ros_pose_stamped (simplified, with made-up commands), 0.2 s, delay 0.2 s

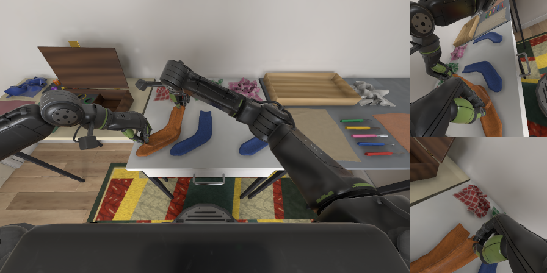R 544 115 882, -1 -1 -100, 99 16 -1, 0, tips 16 43 122, 20 56 125, 4 55 124, -12 52 122, -28 54 109. L 364 219 885, 0 0 -100, -55 83 0, 0, tips 14 -39 126, 19 -52 126, 3 -50 125, -13 -47 122, -28 -49 110. Base. Head 0 55. Camera 94 3 1292, 57 0 -82, 0 -100 0
right_pose: {position: {x: 0.5439, y: 0.1154, z: 0.8818}, orientation: {x: 0.647, y: 0.762, z: -0.005, w: 0.000}}
right_gripper: {position: 0.0000}
right_thumb: {thumb_x: 0.0157, thumb_y: 0.0428, thumb_z: 0.1220}
right_index: {index_x: 0.0203, index_y: 0.0559, index_z: 0.1248}
right_middle: {middle_x: 0.0041, middle_y: 0.0546, middle_z: 0.1236}
right_ring: {ring_x: -0.0123, ring_y: 0.0516, ring_z: 0.1217}
right_little: {little_x: -0.0277, little_y: 0.0541, little_z: 0.1094}
left_pose: {position: {x: 0.3640, y: 0.2189, z: 0.8847}, orientation: {x: -0.289, y: 0.957, z: -0.002, w: 0.001}}
left_gripper: {position: 0.0000}
left_thumb: {thumb_x: 0.0143, thumb_y: -0.0387, thumb_z: 0.1257}
left_index: {index_x: 0.0193, index_y: -0.0520, index_z: 0.1260}
left_middle: {middle_x: 0.0034, middle_y: -0.0502, middle_z: 0.1249}
left_ring: {ring_x: -0.0125, ring_y: -0.0468, ring_z: 0.1220}
left_little: {little_x: -0.0280, little_y: -0.0492, little_z: 0.1096}
base: {forward: 0.0000, left: 0.0000, turn_left: 0.000}
head: {pan: -0.002, tilt: 0.961}

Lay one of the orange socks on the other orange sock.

right_pose: {position: {x: 0.5404, y: 0.1304, z: 0.8767}, orientation: {x: 0.647, y: 0.762, z: -0.004, w: 0.000}}
right_thumb: {thumb_x: 0.0163, thumb_y: 0.0525, thumb_z: 0.1179}
right_index: {index_x: 0.0200, index_y: 0.0477, index_z: 0.1217}
right_middle: {middle_x: 0.0042, middle_y: 0.0534, middle_z: 0.1230}
right_little: {little_x: -0.0276, little_y: 0.0540, little_z: 0.1095}
left_pose: {position: {x: 0.3632, y: 0.2320, z: 0.8792}, orientation: {x: -0.290, y: 0.957, z: 0.000, w: 0.001}}
left_thumb: {thumb_x: 0.0172, thumb_y: -0.0621, thumb_z: 0.1170}
left_index: {index_x: 0.0194, index_y: -0.0381, index_z: 0.1208}
left_middle: {middle_x: 0.0040, middle_y: -0.0463, middle_z: 0.1231}
left_ring: {ring_x: -0.0125, ring_y: -0.0473, ring_z: 0.1220}
left_little: {little_x: -0.0279, little_y: -0.0496, little_z: 0.1096}
head: {pan: -0.004, tilt: 0.961}
